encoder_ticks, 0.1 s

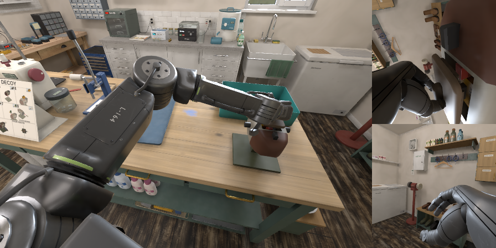R joints -16 37 19 131 -2 -53 82, 487 -414 1078, 79 8 -61, 45 -76 48, 34, tips 12 16 104, 20 62 105, 5 62 105, -8 33 55, -18 32 50. L joints 103 12 -112 83 35 -38 14, 674 -57 1125, 83 23 -51, -24 97 4, 4, tips 14 -27 104, 14 -49 105, 6 -38 53, -9 -36 47, -18 -35 43. Torso joints 797. Base. Head 27 42. Camera 128 36 1473, 66 34 -68, 45 -89 0
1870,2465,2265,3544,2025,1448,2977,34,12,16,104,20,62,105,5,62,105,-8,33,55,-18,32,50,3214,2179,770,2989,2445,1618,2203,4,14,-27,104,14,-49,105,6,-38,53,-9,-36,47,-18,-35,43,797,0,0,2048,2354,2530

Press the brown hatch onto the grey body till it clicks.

1870,2465,2265,3544,2025,1448,2977,34,12,15,104,20,62,105,6,62,105,-8,33,55,-17,32,49,3246,2149,738,2968,2516,1612,2136,1,15,-36,101,15,-39,102,6,-38,53,-9,-36,47,-18,-35,43,797,0,0,2048,2354,2530
